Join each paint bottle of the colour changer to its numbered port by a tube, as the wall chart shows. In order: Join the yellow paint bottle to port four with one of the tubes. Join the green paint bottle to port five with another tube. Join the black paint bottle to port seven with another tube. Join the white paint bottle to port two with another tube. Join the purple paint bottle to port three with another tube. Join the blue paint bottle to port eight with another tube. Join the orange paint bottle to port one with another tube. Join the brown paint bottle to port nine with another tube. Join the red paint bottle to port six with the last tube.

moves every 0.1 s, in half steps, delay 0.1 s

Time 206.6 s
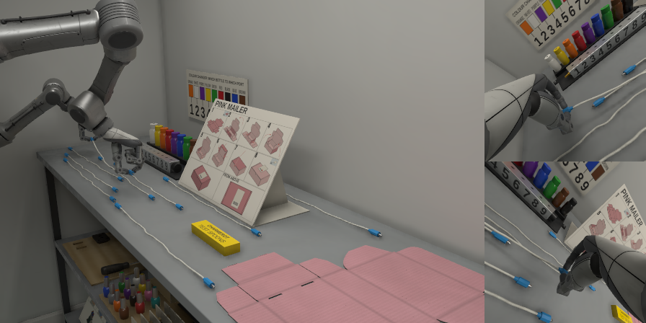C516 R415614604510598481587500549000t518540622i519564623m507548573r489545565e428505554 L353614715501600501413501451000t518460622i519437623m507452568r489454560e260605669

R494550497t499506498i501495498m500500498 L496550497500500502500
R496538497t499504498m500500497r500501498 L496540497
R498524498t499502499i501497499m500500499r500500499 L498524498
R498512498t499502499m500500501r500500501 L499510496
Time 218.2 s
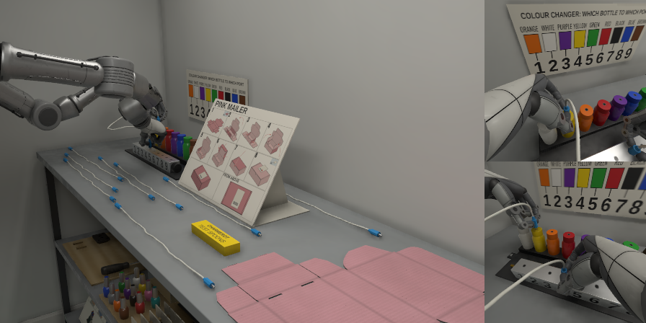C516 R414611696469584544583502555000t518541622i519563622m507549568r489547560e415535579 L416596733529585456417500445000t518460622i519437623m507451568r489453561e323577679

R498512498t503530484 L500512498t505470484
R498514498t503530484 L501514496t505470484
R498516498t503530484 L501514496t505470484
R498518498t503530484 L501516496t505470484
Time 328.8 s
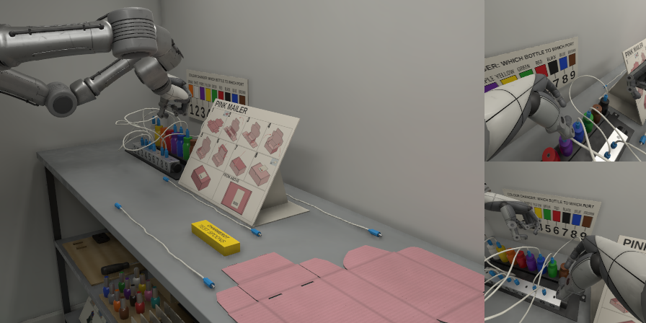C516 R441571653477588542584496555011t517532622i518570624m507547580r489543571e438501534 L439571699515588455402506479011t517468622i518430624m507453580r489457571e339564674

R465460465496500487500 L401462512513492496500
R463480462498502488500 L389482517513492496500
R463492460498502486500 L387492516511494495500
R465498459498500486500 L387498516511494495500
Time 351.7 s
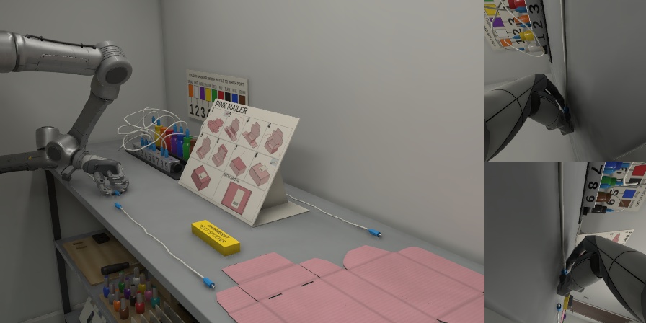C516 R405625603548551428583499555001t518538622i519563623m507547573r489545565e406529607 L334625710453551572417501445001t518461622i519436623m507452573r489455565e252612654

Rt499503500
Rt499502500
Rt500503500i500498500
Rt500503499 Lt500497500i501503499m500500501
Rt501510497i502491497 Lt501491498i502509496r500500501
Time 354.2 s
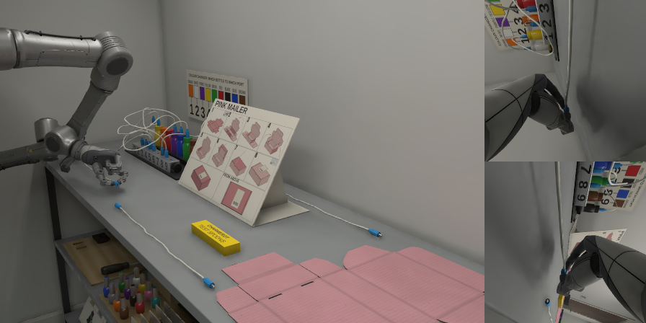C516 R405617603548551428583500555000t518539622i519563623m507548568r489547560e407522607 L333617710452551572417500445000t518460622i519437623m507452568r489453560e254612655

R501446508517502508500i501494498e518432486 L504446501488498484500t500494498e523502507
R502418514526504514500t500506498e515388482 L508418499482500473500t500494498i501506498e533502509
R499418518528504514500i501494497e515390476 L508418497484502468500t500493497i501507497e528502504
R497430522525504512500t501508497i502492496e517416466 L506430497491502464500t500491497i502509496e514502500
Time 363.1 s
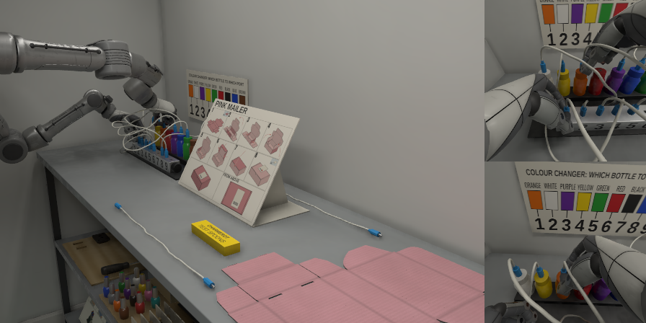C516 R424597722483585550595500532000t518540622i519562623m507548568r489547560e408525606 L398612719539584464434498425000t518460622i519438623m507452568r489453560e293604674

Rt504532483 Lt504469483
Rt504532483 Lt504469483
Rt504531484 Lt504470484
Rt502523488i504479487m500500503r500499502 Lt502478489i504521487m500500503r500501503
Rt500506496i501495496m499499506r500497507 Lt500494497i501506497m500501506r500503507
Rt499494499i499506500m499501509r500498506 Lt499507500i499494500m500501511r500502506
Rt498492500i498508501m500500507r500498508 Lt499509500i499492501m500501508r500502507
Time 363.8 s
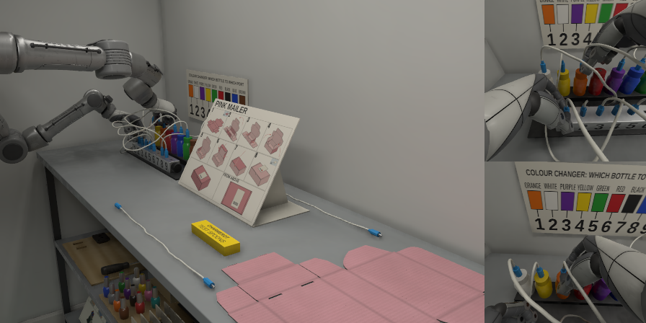C516 R424597722483585550595500532000t518539622i519563623m507547572r489545565e408525606 L399612719540584464434498425000t518461622i519437623m507453572r489455565e293604674

Rt499491501i499508502m500501504 Lt498509501i498492501m500500505r500501505
Rt499496501i499503501m500500502 L498498498t499504501i499497501m500500502
Rm500500502
R499496494t500501500r500500501 L496492501t500499500i500501500r500500501
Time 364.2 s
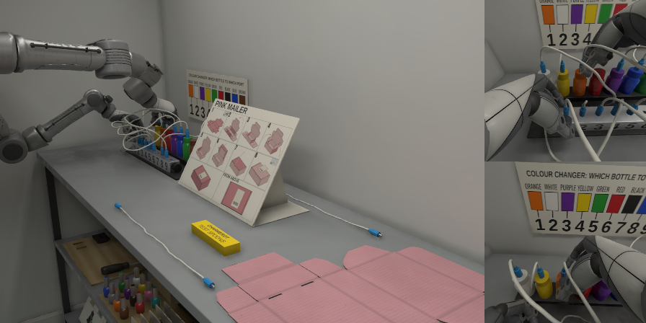C516 R424597722483585550595500532013t516531622i518571624m507548578r489543571e408525606 L399612719540584464434498425012t516469623i518429624m507453579r489457571e293604674

R502484488 L484464512
R505468478m500499501 L468432526
R506458475 L461414531
R506456475 L461410531
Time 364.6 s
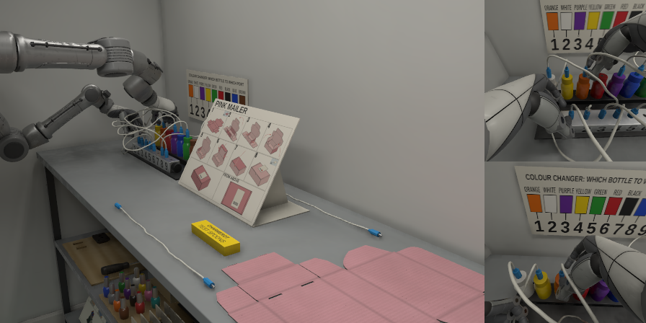C516 R425593720484585550595499532011t517532622i518571624m507547580r489543572e411521603 L394603723540584464434499425011t516469623i518430624m507453580r489457571e292602680

R503448478500500498500 L468408528502502500500
R502440482 L475406523
R502426488498498498500 L482400514504502501500
R501416490499498496500 L489400505506502499500
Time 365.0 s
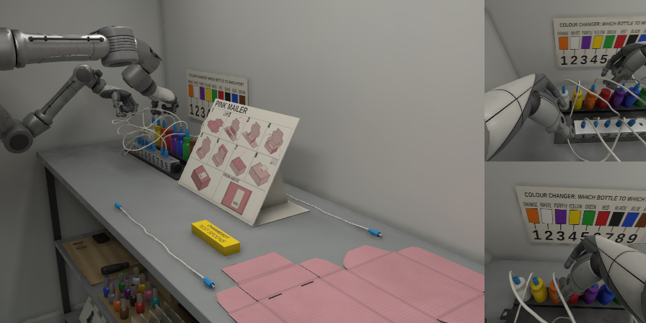C516 R426582716485585551595498532011t517532622i518570624m507547580r489543572e415512598 L388584729540585465434500425011t516469623i518430624m507453580r489457572e294595690

R497408494499498494500 L496398499506502499500
R497412495499498494500 L499404496506502499500
R498442498 L498438498
R500478498498500500500
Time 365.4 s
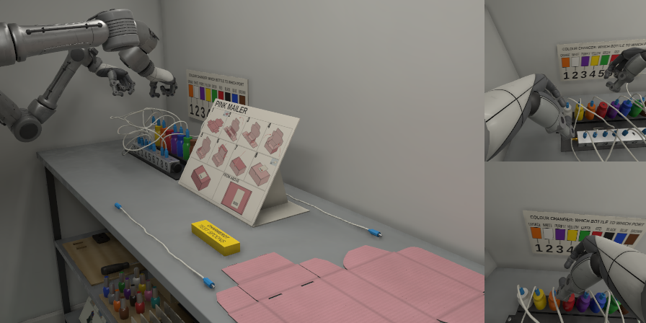C516 R426564716488586550594494533011t517532622i518570624m507547580r489543572e415502597 L387564729540586468433504426011t516469623i518430624m507453580r489457572e299587697

hold
hold
hold
hold
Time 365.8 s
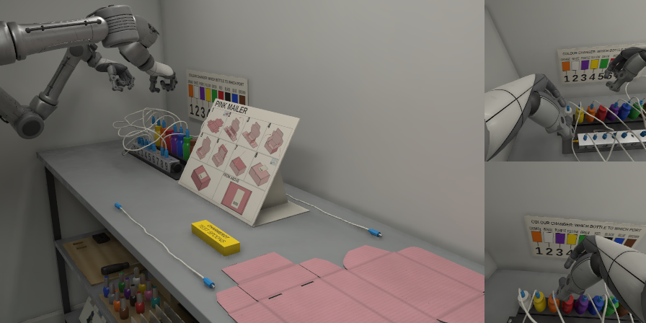C516 R426563716487586549594495533011t517532622i518570624m507547580r489543572e415502597 L387563730540586468433504426011t516469623i518430624m507453580r489457572e299587697

R497496494 L499496494
L497496494
R499498496
hold
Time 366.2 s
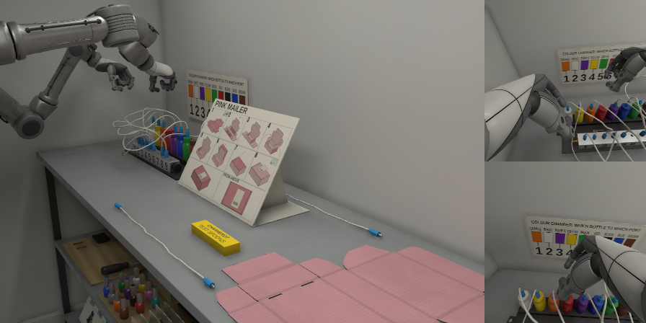C516 R426563716488586549594495533011t517532622i518570624m507547580r489543572e415502597 L387563729540586468433504426011t516469623i518430624m507453580r489457572e299587697

hold
hold
R495500451496498497500 L493500493504502503500
R491504408494496497500 L484502488508502503500
R492504386492496497500 L480502483510502501500
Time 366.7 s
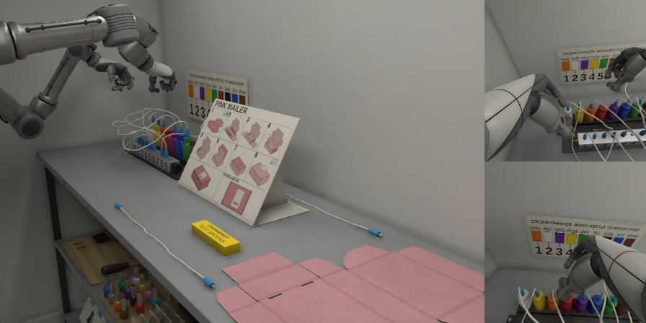C516 R425564710488587548594494534011t517532622i518570624m507547580r489543572e419499590 L386564729539587469432504426011t516469623i518430624m507453580r489457572e298588697

R490504383490496497500 L480504483510504501500
R490506387490496497500 L480506487510504503500
R489508389488496498500 L479506489510504503500
R489508389488496498500 L479506489510504503500
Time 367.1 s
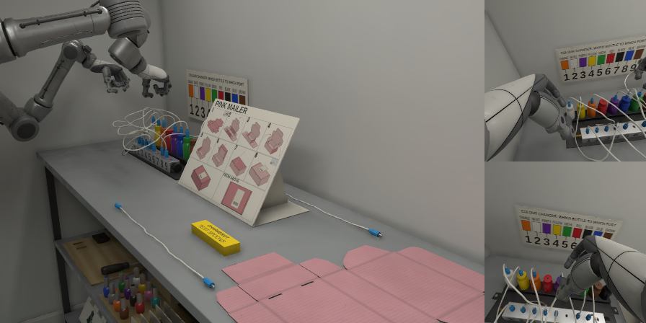C516 R423565686490590543593493537011t517532622i518570624m507547580r489543572e426493573 L382565727537589475431509428011t516469623i518430624m507453580r489457572e293590697

R490506387490496499500 L482504487510504503500
R490506387490496499500 L482504485510504501500
R492506388488496498500 L480504487510502501500
R489506389488496498500 L480504487510502503500
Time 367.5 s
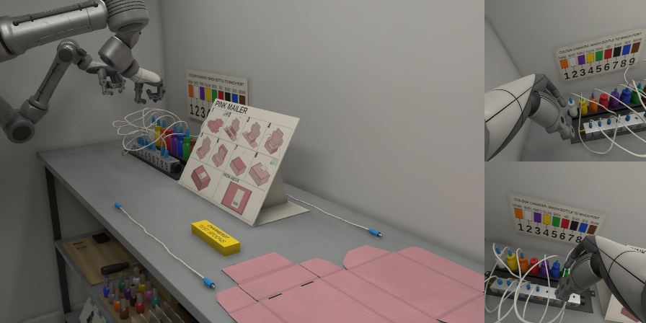C516 R421567663490592537592494539011t517532622i518570624m507547580r489543572e430489556 L378567725535592480429513431011t516469623i518430624m507453580r489457572e289592696

R489506389490496497500 L480506487510504503500
R490508387490496497500 L480506487508504503500
R490508387488496498500e498482417 L479504489508504503500
R489508389488496498500e494482416 L480504487510504501500
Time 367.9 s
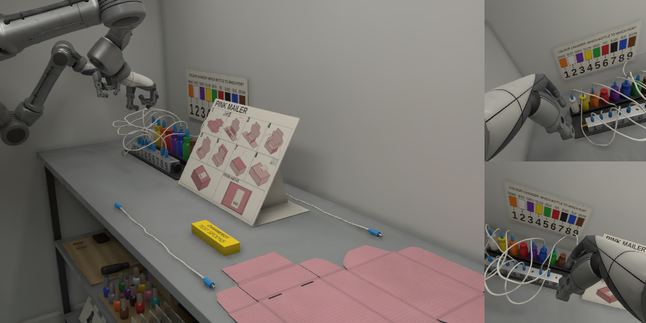C516 R419568640492595531590494542011t517532622i518570624m507547580r489543572e431486538 L373568723533593486427516433011t516469623i518430624m507453580r489457572e284593695

R488506397490496499500e489486420 L481506489510504501500
R491504432 L489502492
R496500473496498499500 L494500497
hold
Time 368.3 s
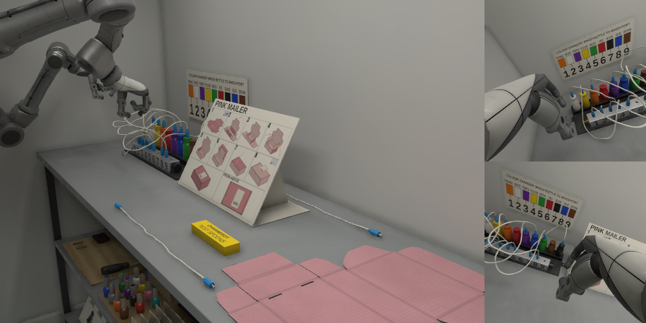C516 R417569623492596526589495544011t517532622i518570624m507547580r489543572e429484526 L370569721532594490425519436011t516469623i518430624m507453580r489457572e281594695

R500500502
hold
hold
R496498497
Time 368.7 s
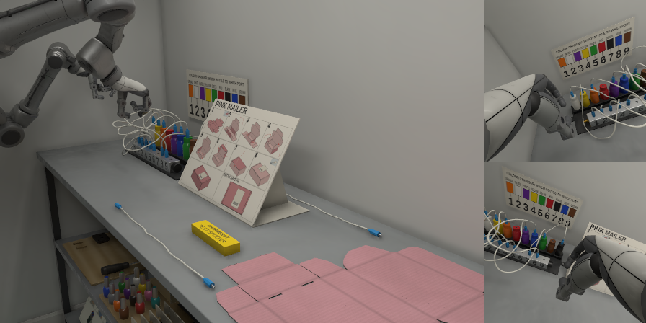C516 R418570623492596525589495545011t517532622i518570624m507547580r489543572e429484526 L370569721532594490425518436011t516469623i518430624m507453580r489457572e281594695

L498498500
L498498502
hold
R498498500
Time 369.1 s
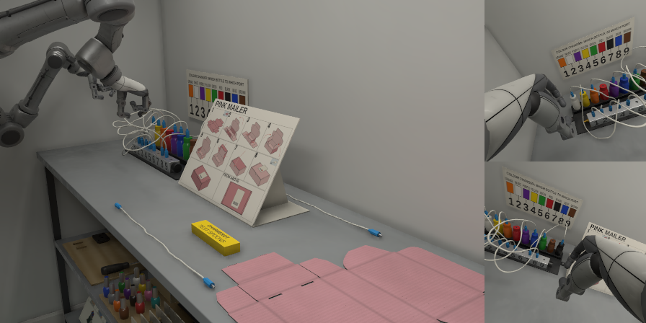C516 R418570623492596525589495545011t517532622i518570624m507547580r489543572e429484527 L370569722532594490425518436011t516469623i518430624m507453580r489457572e281594695

hold
L506482485508500501500
L521456463518502502500
L534434444526504504500
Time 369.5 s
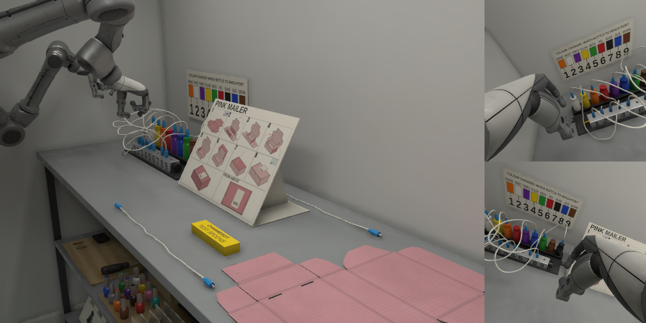C516 R417569624492597525589495545011t517532622i518570624m507547580r489543572e429484527 L372565719531595495425521437011t516469623i518430624m507453580r489457572e285592697

L539428439530504504500
L539428439530504504500
L539430439528504504500
L529444454522504503500
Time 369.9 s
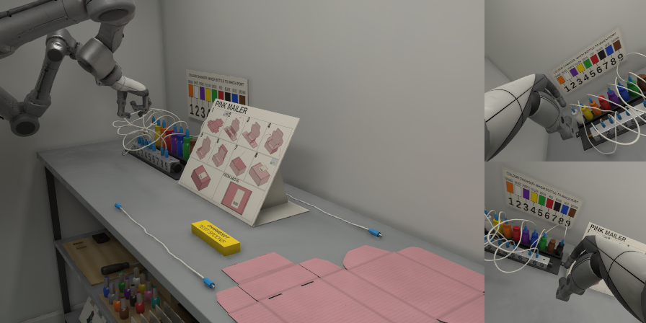C516 R418570623492596525589495545011t517532622i518570624m507547580r489543572e429484527 L381550707528595515423532445011t516469623i518430624m507453580r489457572e300583702

L513472478
L501492494
hold
hold
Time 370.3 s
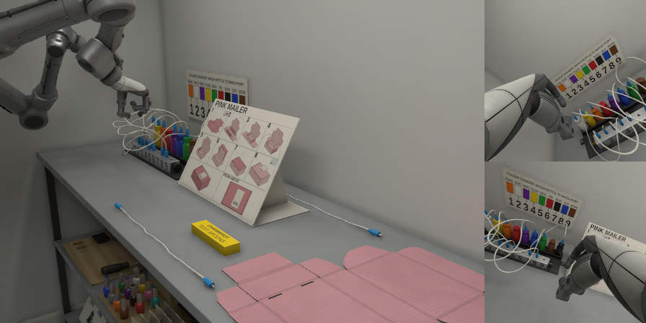C516 R418569623492596525589495545011t517532622i518570624m507547580r489543572e429484527 L382547704528594520422534447011t516469623i518430624m507453580r489457572e304580703

hold
hold
L500500500
hold
L498500500
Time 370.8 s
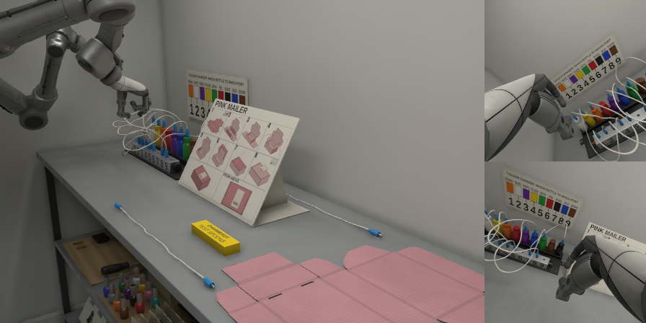C516 R418569623492596525589495545011t517532622i518570624m507547580r489543572e429484527 L383547704528594519422534448011t516469623i518430624m507453580r489457572e304580703

hold
hold
hold
B499494500
B499484500
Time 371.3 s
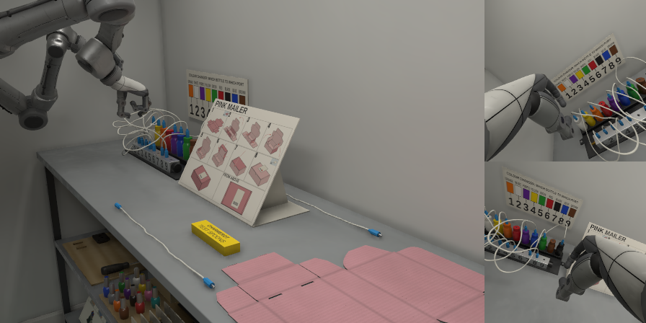C516 R418569623492597525589495545011t517532622i518570624m507547580r489543572e429484526 L383548704528594519422534447011t516469623i518430624m507453580r489457572e304580702

B498472500
B496461500
B495451499
B495444499
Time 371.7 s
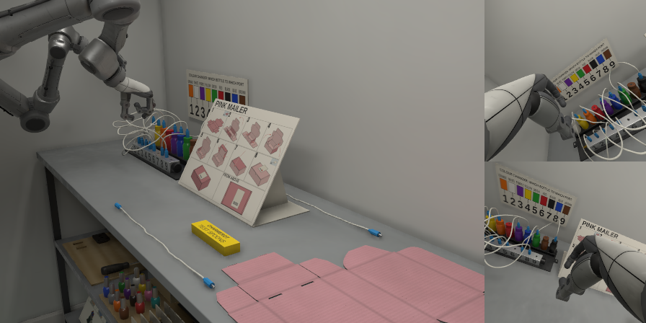C516 R425570609492597525589495545011t517532622i518570624m507547580r489543572e436484512 L391547690528594519422534448011t516469623i518430624m507453580r489457572e312580689

B494438499
B494435500
B494433500
B494433499
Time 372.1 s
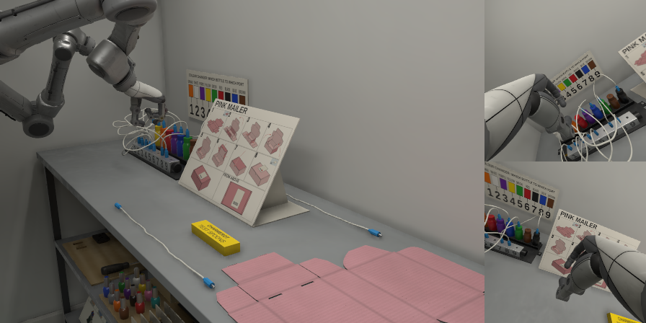C516 R437569588492596525589495545011t517532622i518570624m507547580r489543572e446484495 L402547669528594519422534448011t516469623i518430624m507453580r489457572e321580671

B494436499
B494441499
B495448499
B496457500
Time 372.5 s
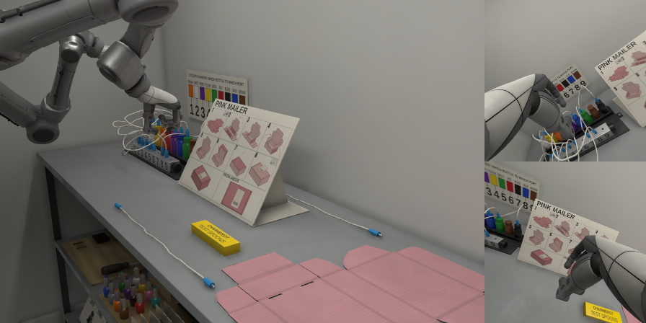C516 R451570561492596526589495544011t517532622i518570624m507547580r489543572e461484466 L417547643528594519422534448011t516469623i518430624m507453580r489457572e337580642

B497467500
B498479500
B499490500
hold
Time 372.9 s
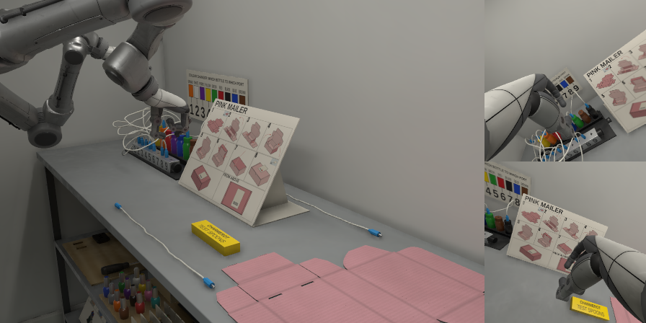C516 R456570553492596525589495545011t517532622i518570624m507547580r489543572e466484457 L421547634528594519422534448011t516469623i518430624m507453580r489457572e341580634

hold
hold
hold
hold
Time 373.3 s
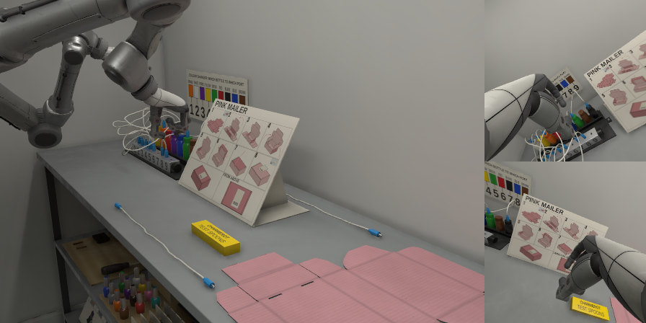C516 R455569554492596525589495545011t517532622i518570624m507547580r489543572e466484457 L421547635528594519422534448011t516469623i518430624m507453580r489457572e342580634

hold
hold
hold
R506514471487498492500 L495522477507498511500
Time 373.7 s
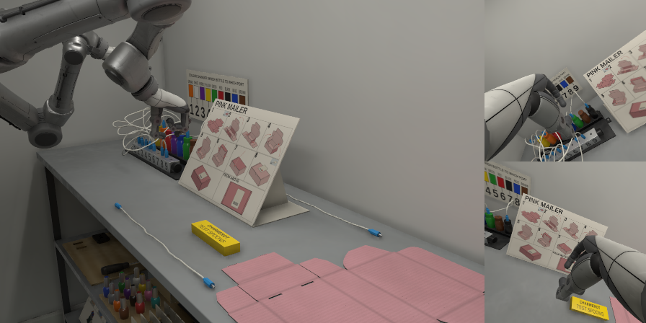C516 R455569553492596525589495545011t517532622i518570624m507547580r489543572e466484457 L421547635528594519422534448011t516469623i518430624m507453580r489457572e342580634

R517530440474496486500 L495548453513496520500
R525540421468496483500 L497562437515496524500e501492506
R528542413470498484500 L498566431513498522500e481432566
R527544411472498486500 L494570430511498522500e481372604
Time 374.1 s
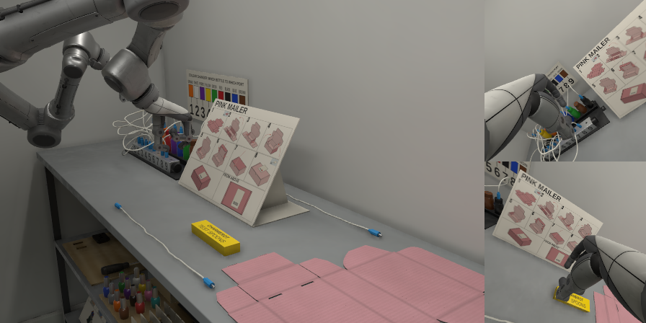C516 R461578538503600506588495548011t517532622i518570624m507547580r489543572e465484453 L420559623513595529418527449011t516469623i518430624m507453580r489457572e341575638

R527544411474498486500 L487574436509496521500e509342596
R529542411474498486500 L487574438507496521500e542340562
R529544409476498486500 L489572436507496519500e571350528
R529544407476498486500 L491570434507496519500e593368497
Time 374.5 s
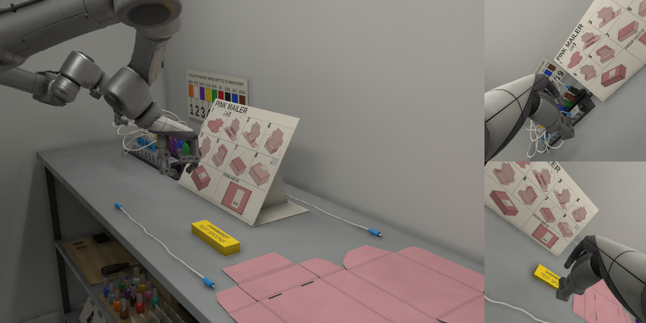C516 R467587518512598487586496550011t517532622i518570624m507547580r489543572e464487445 L417575610499592538417521449011t516469623i518430624m507453580r489457572e349544651

R527544407476496486500 L491572434507496521500e605396470
R527544411476496486500 L491572436507496521500e606424450
R527544411476498486500 L491570436507496519500e602448438
R528546413476498486500 L491570436507496519500e598472423
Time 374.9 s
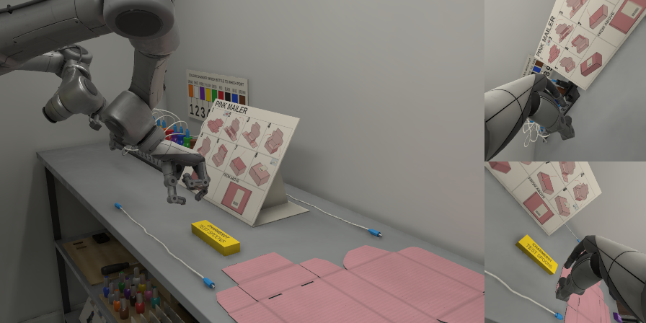C516 R474597498522593471585497553011t517532622i518570624m507547580r489543572e463491438 L415591597486588545416513448011t516469623i518430624m507453580r489457572e372527641

R526548413476498486500 L491570434507496519500e588488419
R526550413476498486500 L491572434509498519500e586494405
R526552415476498486500 L491574436509498519500e581492398
R523560420474498486500 L490574442509496519500e576486388
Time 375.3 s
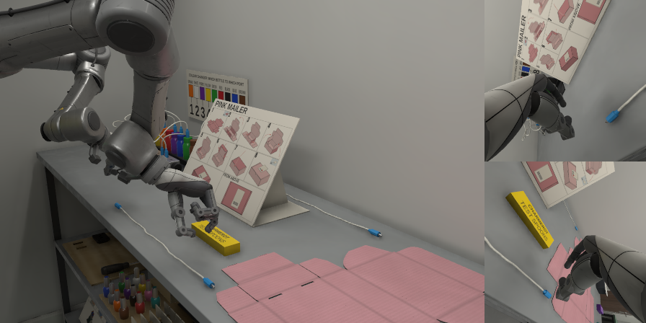C516 R481608479530585456584499555011t517532622i518570624m507547580r489543572e463497435 L413607583473582551416505446011t516469623i518430624m507453580r489457572e390526621

R518564432476496486500 L493568449509496519500e564488390
R510542459485498490500 L496542469e536492430
R502514488495500495500
L494498501498500500500
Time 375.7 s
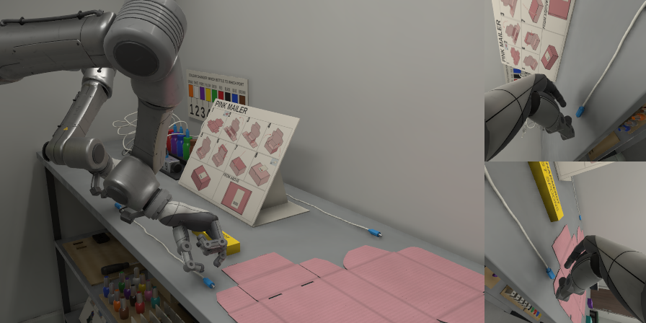C516 R484617468536577447583500556011t517532622i518570624m507547580r489543572e465504437 L413616576465576554417500445011t516469623i518430624m507453580r489457572e399524606

hold
hold
hold
hold
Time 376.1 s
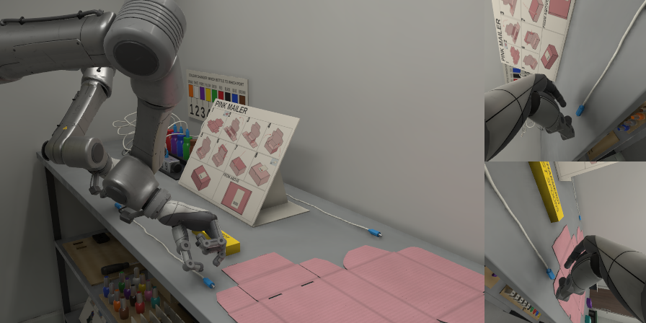C516 R484616469536577447583500556011t517532622i518570624m507547580r489543572e465504437 L412616576465577554417500445011t516469623i518430624m507453580r489457572e399524606

R500498500
hold
R498498502
hold
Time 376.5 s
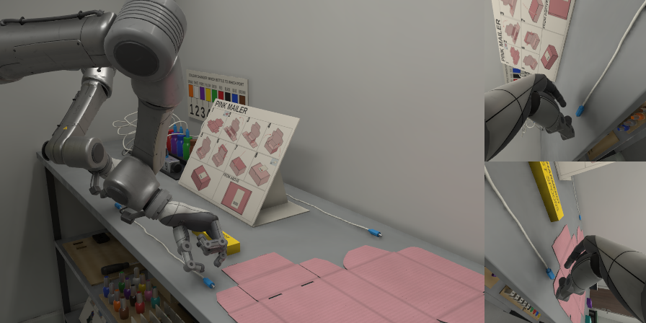C516 R484616469536577447583500556011t517532622i518570624m507547580r489543572e465504437 L412616576465577554417500445011t516469623i518430624m507453580r489457572e399524606

hold
R496508501489498492500e519510553 L498508500511500508500e515496464
R494516501478498485500e528532587 L498518500520500515500e526496433
R496520501472498482500 L502524498526500516500e524510427
R496522501472498482500 L500524498526500516500e514530441
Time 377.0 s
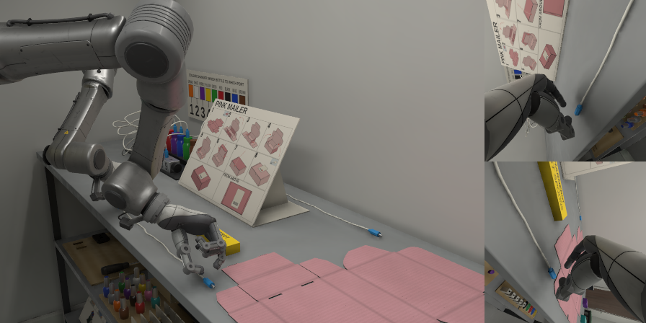C516 R484618469541571442582500557011t517532622i518570624m507547580r489543572e468507446 L412618576461570559417500445011t516469623i518430624m507453580r489457572e402524599

R494524501474498482500 L498524498524502515500e504552460
R492526501476500483500 L496528499522502515500e495564475
R494526501483500490500 L496526501515500510500e492558487
R496522501 L496522501e493538495
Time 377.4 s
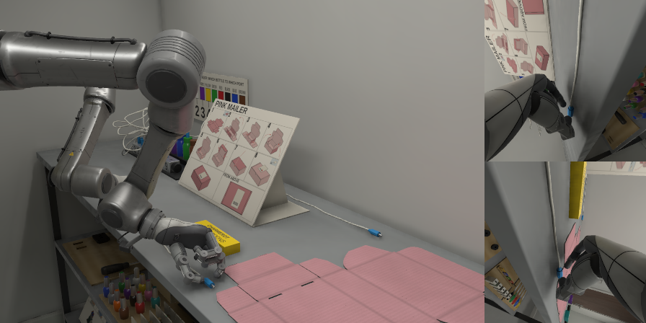C516 R484624468549552430582500558011t517532622i518570624m507547580r489543572e471522461 L412624577453552571416500445011t516469623i518430624m507453580r489457572e402536589

R496510499 L498512500e496518499
Ri500499500 Le498510500
R498508500
Li500501500
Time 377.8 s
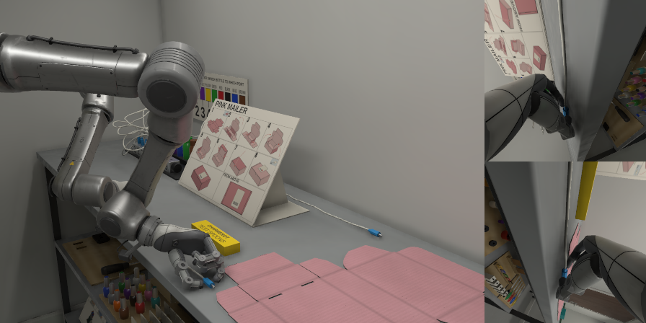C516 R484625468550550429582500558012t517532622i518572624m507547580r489543572e471523462 L412625577453550572416501445011t517468622i518430624m507453580r489457572e402538589

Rt500502500 Lt500498500i500502500
Rt501505500i501494500 Lt501495500i501505500
hold
Rt501505500
R498508500t501506500i501493499 Lt501494500i501506500
